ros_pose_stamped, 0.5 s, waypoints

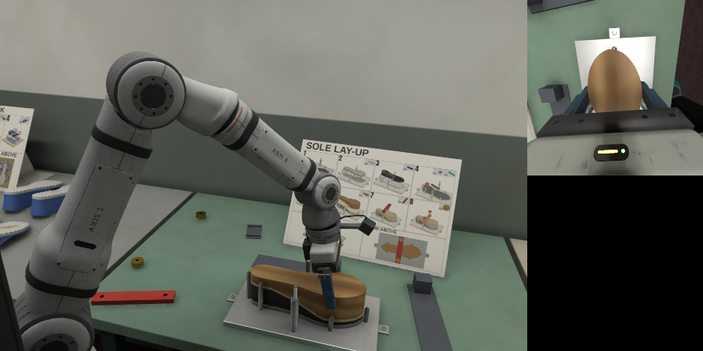R 269 -475 80, -5 -20 -98, -97 23 0, 87. Base. Camera -472 -333 631, 93 1 -38, 2 -100 2
pose: {position: {x: 0.2687, y: -0.4751, z: 0.0804}, orientation: {x: 0.615, y: -0.781, z: 0.066, w: 0.081}}
gripper: {position: 0.0871}
base: {forward: 0.0000, left: 0.0000, turn_left: 0.000}

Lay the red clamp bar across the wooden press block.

pose: {position: {x: 0.2680, y: -0.4747, z: 0.0902}, orientation: {x: 0.615, y: -0.781, z: 0.066, w: 0.081}}
gripper: {position: 0.1021}
